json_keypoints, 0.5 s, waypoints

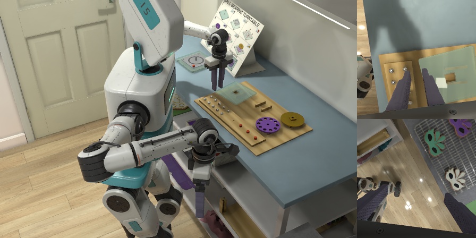R 323 -392 197, 0 0 -100, 0 -100 0, 128. L 283 416 76, 0 1 -100, 72 69 0, 26. Base. Camera 428 -1289 1194, -15 78 -61, 98 18 -2
{"right": {"points": [323.3, -392.4, 316.7, 323.4, -318.5, 196.7, 323.3, -466.5, 196.8]}, "left": {"points": [283.2, 415.3, 196.0, 299.4, 432.0, 76.1, 266.0, 400.0, 76.0]}, "base": [0.0, 0.0, 0.000]}

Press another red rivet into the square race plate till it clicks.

{"right": {"points": [323.4, -392.5, 316.6, 323.5, -318.5, 196.6, 323.4, -466.5, 196.6]}, "left": {"points": [381.1, 249.8, 197.3, 397.8, 265.7, 77.3, 364.4, 233.7, 77.4]}, "base": [-0.1, 0.0, 0.000]}
